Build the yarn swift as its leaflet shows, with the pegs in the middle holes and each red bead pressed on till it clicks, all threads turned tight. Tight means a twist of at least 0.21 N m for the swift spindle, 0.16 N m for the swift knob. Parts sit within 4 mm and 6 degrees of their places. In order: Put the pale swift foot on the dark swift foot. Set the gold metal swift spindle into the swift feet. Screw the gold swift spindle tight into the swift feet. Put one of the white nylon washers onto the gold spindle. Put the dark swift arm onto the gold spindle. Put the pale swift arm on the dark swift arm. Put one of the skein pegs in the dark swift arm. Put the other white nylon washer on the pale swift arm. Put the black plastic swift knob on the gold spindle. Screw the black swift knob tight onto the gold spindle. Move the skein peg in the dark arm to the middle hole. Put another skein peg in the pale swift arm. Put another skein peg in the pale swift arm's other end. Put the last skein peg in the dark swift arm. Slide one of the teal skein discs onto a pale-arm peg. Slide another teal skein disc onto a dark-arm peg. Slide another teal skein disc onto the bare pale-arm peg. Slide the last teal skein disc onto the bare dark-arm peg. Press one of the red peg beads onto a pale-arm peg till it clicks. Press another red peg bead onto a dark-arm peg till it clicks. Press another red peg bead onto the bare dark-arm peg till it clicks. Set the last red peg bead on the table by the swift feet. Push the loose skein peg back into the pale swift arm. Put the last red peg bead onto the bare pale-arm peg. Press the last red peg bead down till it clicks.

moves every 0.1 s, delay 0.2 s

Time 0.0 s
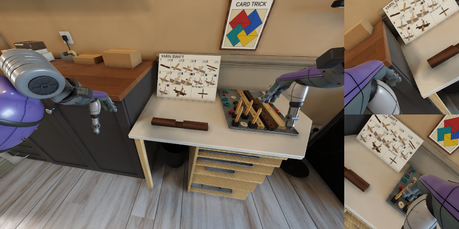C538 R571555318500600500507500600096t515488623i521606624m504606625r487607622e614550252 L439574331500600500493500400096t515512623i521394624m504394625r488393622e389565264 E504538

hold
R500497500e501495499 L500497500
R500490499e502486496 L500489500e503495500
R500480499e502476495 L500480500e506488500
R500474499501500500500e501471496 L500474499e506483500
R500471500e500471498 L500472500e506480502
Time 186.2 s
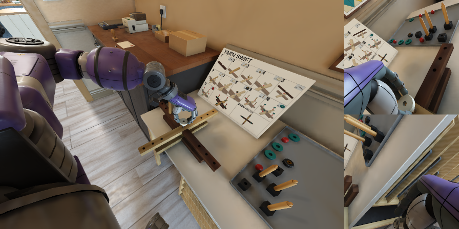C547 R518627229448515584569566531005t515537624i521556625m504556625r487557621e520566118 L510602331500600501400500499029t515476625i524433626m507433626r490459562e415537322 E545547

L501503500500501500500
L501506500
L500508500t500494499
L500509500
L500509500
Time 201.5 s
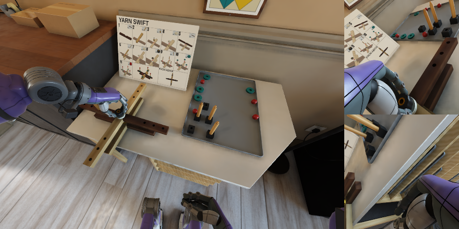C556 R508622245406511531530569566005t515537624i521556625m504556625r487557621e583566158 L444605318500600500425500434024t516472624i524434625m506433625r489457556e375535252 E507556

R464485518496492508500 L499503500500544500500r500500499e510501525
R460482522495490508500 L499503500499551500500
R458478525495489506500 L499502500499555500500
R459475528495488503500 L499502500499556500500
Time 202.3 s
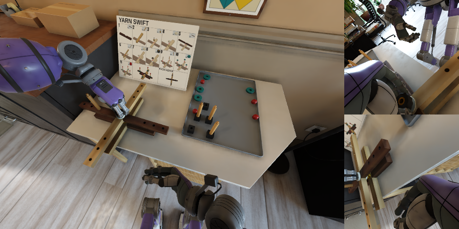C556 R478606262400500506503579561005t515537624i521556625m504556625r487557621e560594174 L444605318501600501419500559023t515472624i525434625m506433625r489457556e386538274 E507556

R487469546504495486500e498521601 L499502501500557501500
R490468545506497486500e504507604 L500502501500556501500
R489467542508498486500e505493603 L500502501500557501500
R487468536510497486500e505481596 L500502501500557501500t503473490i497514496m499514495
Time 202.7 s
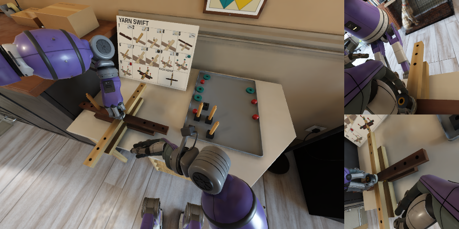C556 R470595280401516497510576564005t515537624i521556625m504556625r487557621e554608209 L444605318501600500485500599023t515472624i525434625m506433625r489457556e399538288 E507556

R485473528510496486500e500474582 L500502501500557501500t501489497i499506498m500506498e518485513
R484479520510495486500t500498500i500503500m500503500r500503500e495472565 L500502501500554501500t500501500i500499500m501500500e515476511
R484487513510494486500t500492500i500508500m500508500r500508500e494473552 L500502501500537501500t500501500m501499500
R486495508510494486500t500487500i500513500m500514500r501509500e497473543 Lt500502500i500498500m500499500
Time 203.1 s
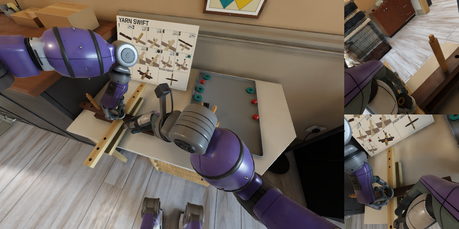C556 R465583293407536496522564574005t515537624i521557625m504556625r487557621e555602247 L444605318500600500561500579025t515472624i525433625m506432625r489457556e407535294 E507556

R488503506510494486500t500483500i500517500m500515500r501513500e499474536 L499502501500503500500t500502500i500498500m500498500
R491508504509494485500t500482500i500518500m500516500r500515501e501474531 Lt500506500i500495500m500495500r500500501
R495513503509495484500t500486500i500513500m500513500r500512501e502475527 L500500500t500506500i500495500m500493500r500501505
R500517504509495484500r500511500e504475523 Li499497500m500496500r501503506
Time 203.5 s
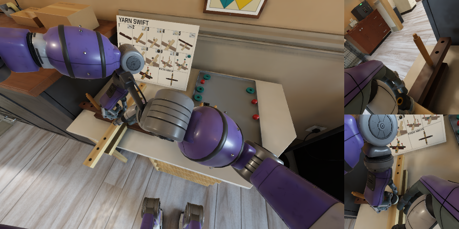C556 R460583296417555495526547584035t515522624i521572625m504571625r488569621e553591266 L444605318500600500577500564030t515475624i525431625m506429625r489457556e410531295 E507556

R505521506509496484500e507476520 Lm500501500r501503507
R508522508509496484500e508476518 Lm500502500r500501505
R512524510509497484500e510473519 Li500499500r500500504
R516524512509497484500e511470519
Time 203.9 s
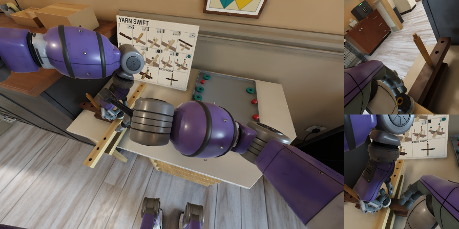C556 R461591298431573499530530591056t515511624i521582625m504582625r488582622e555581276 L444605318500600500577500564039t515480624i524427625m506426625r490460563e410531295 E507556

R521523514509498484500e512468518
R524521516509498484500e510467516
R522516514507499487500e508477510
R517512511505500491500e506488504
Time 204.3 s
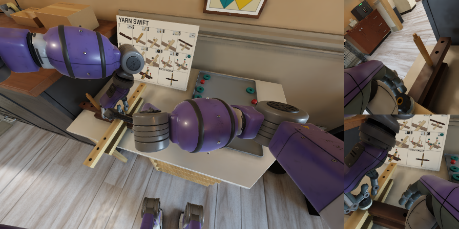C556 R469601304450586507531510595056t515511624i521582625m504582625r488583622e559569284 L444605318500600500577500564039t515480624i524426625m506426625r490460565e410531295 E507556

R509506506503500495500
R503502502
hold
hold
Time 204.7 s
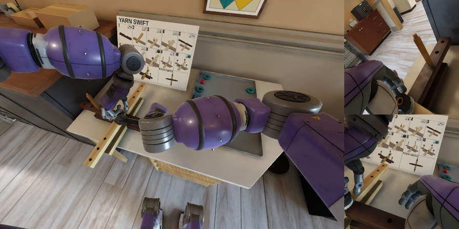C556 R475606308460591513531500595056t515511624i521582625m504582625r488583622e561562286 L444606318500600500577500564040t515480624i524426625m506426625r490460566e410531296 E507556

R500504499 L500499499500477500500
R500510499 L500499499500455500500e495504497
R500517500 L499500499500443500500
R500521500 L499499499500442500500
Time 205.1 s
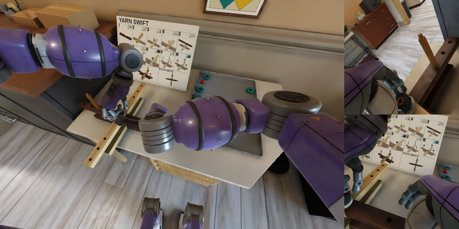C556 R475607308460591513531500595056t515511624i521582625m504582625r488583622e561563286 L444605318500600500563500578040t515480624i524426625m506426625r490460566e409532295 E507556

R500523499 L499499498500442499500e477505485
R500523499e498500501 L500499498500443499500
R500521499e496491505 L500499499500442499500
R500515501t500504500i500497500m500498500r500497500e495488506 L500500500500442500500
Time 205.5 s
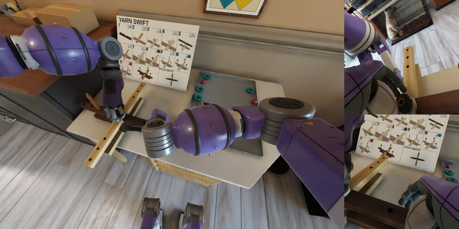C556 R475615307460591513531500595056t515511624i521582625m504582625r488583622e561566284 L444605317499600500487500599040t515481624i524426625m506426625r490460566e403533291 E507556

R500512500t500510500i500492500m500492500r500492500e496494504 L499501500500443500500
R500508500t500513500i500488500m500489500r500488500e498496503 L500500500501442499500
Rt500507500i500493500m500492501r500493500e499497502 L500499500501443499500
Rt501508499i500495499m500498500r500495500 L500499500501443499500
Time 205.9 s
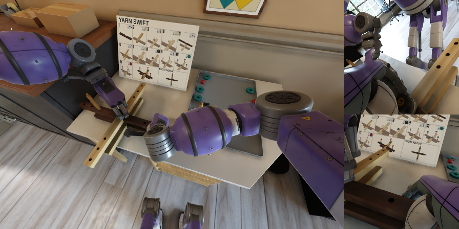C556 R475622308460591513531500595045t515517624i521577625m504577625r488578622e560563286 L444605317499600499418499557040t515481624i524426625m506426625r490460566e390534279 E507556

Rt502521494i499489497m500496498r500497500 L500499499501446499500
Rt504534488i499482495m500492497 L500500499501452500500
Ri499481495m500491497r500495499 L501500499501456500500
Rt503533488i499479494m500489497r500494498 L502500500501460499500
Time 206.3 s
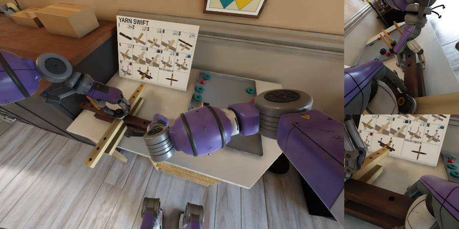C556 R475622308460591513531500595035t515523624i521572625m504573625r488572622e559562287 L444605317499600499402499482040t515481624i524426625m506426625r490460566e379533263 E507556

R501500500t503532489 L501499499501462499500
Rt503528490i499481495m501490497r500496499 L501499499500464499500
Rt502526492i500483496m501491498r501498500 L501500500500463500500
Rt502524493i500485497m500492498 L501500500500463500500
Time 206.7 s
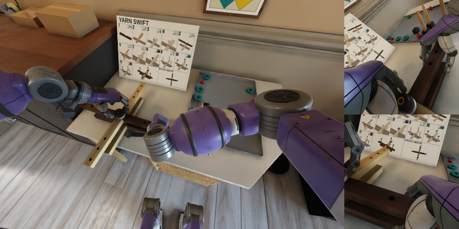C556 R475622308460591513531500595034t515523624i521572625m504573625r487569621e559562287 L444605317499600500426499432040t515481624i524426625m506426625r490460566e375533254 E507556

Rt501522494i500486497m500493498 L500500501501460500500
Rt501520495 L500499501501454500500
Rt501518495i499488497r500499500 L501500501501449500500e516505536
Rm500494498 L501500501500445500500
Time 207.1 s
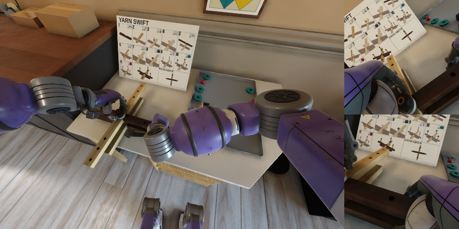C556 R475622308460591513531500595035t515523624i522572625m504573625r488569621e559562287 L444605317500600499473499404040t515481624i524426625m506426625r490460566e376534254 E507556

Rt501519495 L500500502500443501500e532506554
R500500500t501522494i499487497m500493498r500498500 L500500500500441501500
Rt501524494i499485497m500492498 L500500500500443502500t500497500i500503500m500504500
Rt501524493 L500500499499441501500t500491500i500509500m500509500e538513539
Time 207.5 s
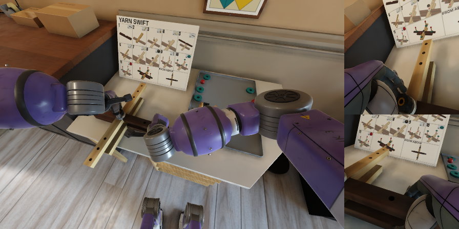C556 R475622308460591513531500595035t515523624i521572625m504573625r487569621e559562287 L444605318501600500548499412040t515481624i524426625m506426625r490460566e384537271 E507556

Rr501498500 L500500500498449501500t500489500i500511500m500511500e532506530
Rt501523494m500493498 L500500500499469501500t500498500i499500500m500501500
L500500500499489501500t502489497i499502499m500504498r500500499
Rt501521494i500487497 Lt505475492i498508497m499510495r500500497
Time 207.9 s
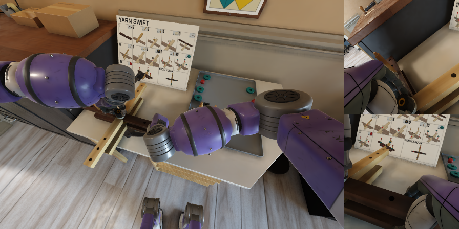C556 R475622308460591513531500595035t515523624i521572625m504573625r487569622e559562287 L444604318501600501595500469027t513475625i524434625m506433626r490460566e398541286 E507556

L500500500499507501500t505466487i498516495m499515493e499494500
Rt501520495 L499501500500527500500t505468487r500500497
Rt500520495i499488497m500494498 L499501500500547500500t505467486i498518494m500517493r500500497e475486478
L499501500500557500500
